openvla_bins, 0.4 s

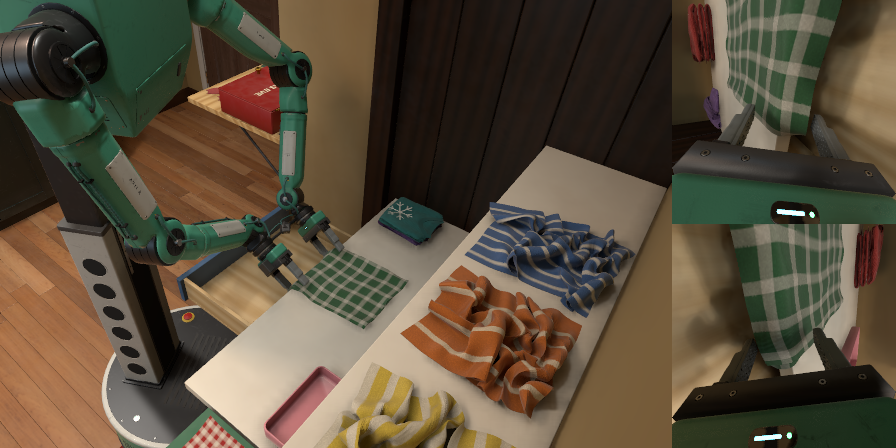R -107 172 1384, 68 74 1, 46 -41 -78, 74. L -7 83 1485, 63 78 -4, -43 39 82, 74. Base. Camera 1812, 3 -75 -66

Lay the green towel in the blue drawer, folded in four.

131 125 122 127 128 128 144 131 126 122 127 128 128 144 128 128 128
